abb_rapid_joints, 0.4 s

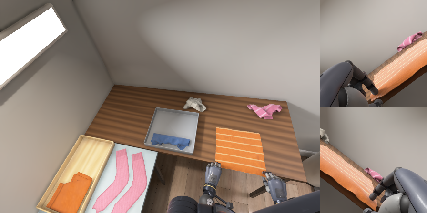R joints 26 55 -102 123 111 79 -68, 368 -162 1, 70 10 -70, 70 11 71, 7, tips 16 31 124, 15 63 125, 6 44 74, -10 40 66, -22 39 60. L joints -40 -4 -15 120 58 0 -71, 377 78 2, 70 -14 -70, -69 14 -71, 1, tips 16 -35 123, 16 -60 124, 6 -43 72, -10 -40 65, -21 -39 58. Torso joints 671. Base. Camera 54 213 972, 58 24 -78, 21 -97 -14
T_ROB_R: MoveAbsJ [26.2,55.1,-102.4,123.2,111.3,79.4,-67.6], vmax, fine, tool0;
T_ROB_R: g_MoveTo 7.4;
T_ROB_R: Set_thumb [15.5,30.9,124.1];
T_ROB_R: Set_index [15.5,63.0,125.1];
T_ROB_R: Set_middle [6.1,43.6,74.2];
T_ROB_R: Set_ring [-10.2,40.0,65.9];
T_ROB_R: Set_little [-21.6,38.8,59.6];
T_ROB_L: MoveAbsJ [-39.7,-3.8,-15.2,120.3,58.1,-0.3,-70.8], vmax, fine, tool0;
T_ROB_L: g_MoveTo 1.3;
T_ROB_L: Set_thumb [15.8,-35.2,122.7];
T_ROB_L: Set_index [16.4,-59.6,124.1];
T_ROB_L: Set_middle [6.1,-43.4,72.3];
T_ROB_L: Set_ring [-9.9,-40.1,64.5];
T_ROB_L: Set_little [-21.4,-39.3,58.3];
Set_torso [671.0];
Set_base [0.0,0.0,0.0];

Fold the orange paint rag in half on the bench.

T_ROB_R: MoveAbsJ [26.4,55.4,-102.2,124.2,111.6,79.4,-68.3], vmax, fine, tool0;
T_ROB_R: g_MoveTo 0.0;
T_ROB_R: Set_thumb [16.9,52.3,116.6];
T_ROB_R: Set_index [18.5,41.8,117.7];
T_ROB_R: Set_middle [6.1,43.5,69.7];
T_ROB_R: Set_ring [-10.0,40.5,61.9];
T_ROB_R: Set_little [-21.0,39.4,56.5];
T_ROB_L: MoveAbsJ [-40.1,-5.3,-14.5,121.1,57.5,-1.9,-71.1], vmax, fine, tool0;
T_ROB_L: g_MoveTo 0.0;
T_ROB_L: Set_thumb [17.2,-51.0,117.4];
T_ROB_L: Set_index [18.6,-41.8,118.0];
T_ROB_L: Set_middle [6.0,-43.4,71.3];
T_ROB_L: Set_ring [-9.9,-40.1,63.1];
T_ROB_L: Set_little [-21.4,-39.3,57.6];
